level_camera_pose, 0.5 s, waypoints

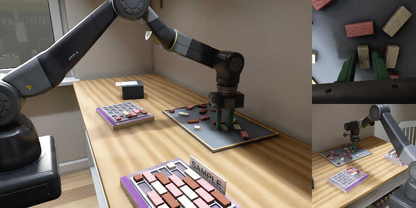R 237 346 758, 0 100 0, 100 0 5, 28. Base. Camera 370, -1 32 95, 100 2 0
R559587440500600500600500505028 B500500500

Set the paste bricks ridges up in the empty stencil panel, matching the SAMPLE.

R559586440500600500600500505000
